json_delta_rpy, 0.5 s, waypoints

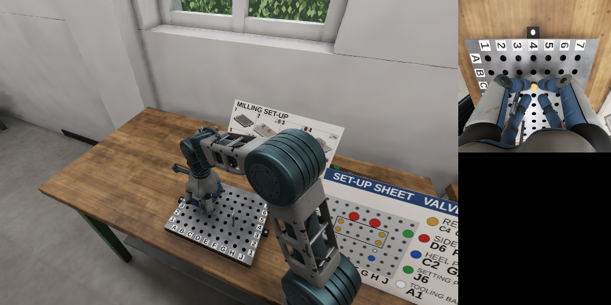R 370 445 921, 3 0 -100, 72 -70 2, 25, tips 0 -22 157, 22 0 157, 0 22 157, -22 0 157. Base. Head 24 43. Camera 15 197 1552, 67 30 -68, 41 -91 0

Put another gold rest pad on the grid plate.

{"arm": {"position": {"x": 118.3, "y": -134.7, "z": 77.9}, "rotation": {"roll": -0.4, "pitch": -1.2, "yaw": -0.9}, "grip": 0.19, "thumb": {"thumb_x": 0.0, "thumb_y": -2.7, "thumb_z": 0.0}, "index": {"index_x": 1.7, "index_y": 0.0, "index_z": 0.0}, "middle": {"middle_x": 0.0, "middle_y": 1.7, "middle_z": 0.0}, "ring": {"ring_x": -1.6, "ring_y": 0.0, "ring_z": 0.0}}, "base": {"forward": -0.1, "left": 0.0, "turn_left": 0.0}, "head": {"pan": -0.1, "tilt": 0.0}}
